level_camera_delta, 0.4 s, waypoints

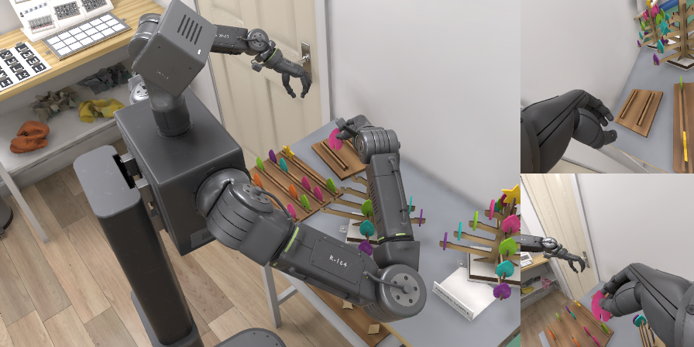R 82 831 985, -61 64 46, 56 -6 83, 1, tips 12 36 103, 18 52 107, 3 48 106, -10 61 102, -23 63 92. L -10 958 1341, 8 98 -19, -99 11 10, 14, tips 10 -28 104, 18 -55 105, 3 -54 105, -10 -61 102, -23 -63 92. Base. Camera 1139, -9 69 72, 99 13 0

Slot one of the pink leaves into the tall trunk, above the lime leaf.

R560510420501480501499t500504499i500499500m500497499l500500500 L501500500t500500500i499501500m501500500r500499500l500500500 B500499500
